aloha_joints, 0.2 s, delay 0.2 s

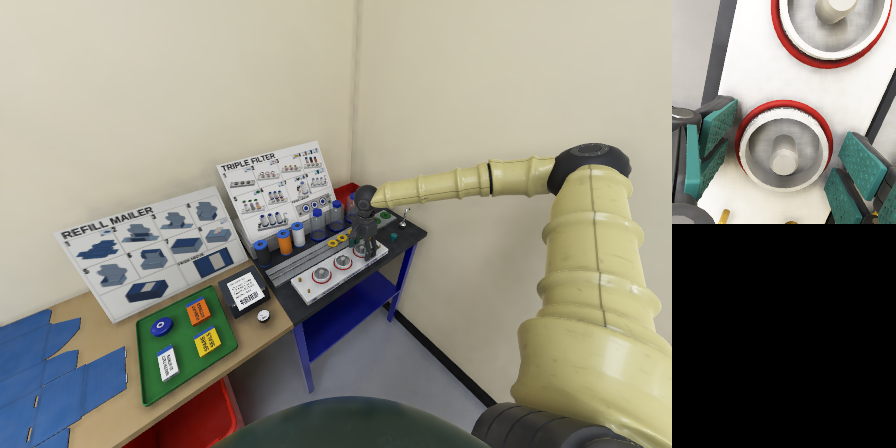R joints 113 53 52 111 96 67 -60, 692 -294 845, 0 0 -100, 93 37 0, 78. Torso joints 604. Base. Head -16 39. Camera 133 -25 1464, 75 -22 -63, -28 -96 0
[1.965, 0.925, 0.904, 1.931, 1.675, 1.170, -1.041, 0.70, 0.604, 0.000, 0.000, 0.000, -0.286, 0.679]

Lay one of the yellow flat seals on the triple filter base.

[2.008, 0.914, 0.926, 1.897, 1.734, 1.220, -1.079, 0.70, 0.604, 0.000, 0.000, 0.000, -0.286, 0.679]
